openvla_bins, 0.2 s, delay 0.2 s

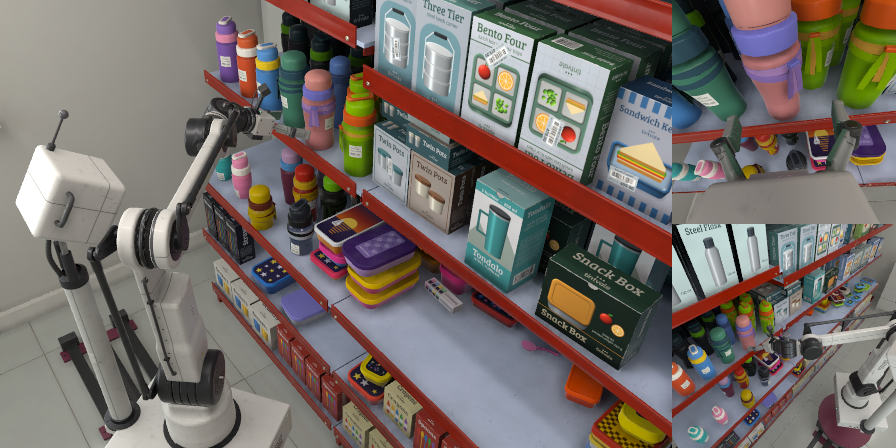R -116 -275 1796, 72 -3 69, 62 48 -62, 120. Base. Camera 1357, -1 -78 -62

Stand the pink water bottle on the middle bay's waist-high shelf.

128 127 128 127 129 127 243 128 128 128
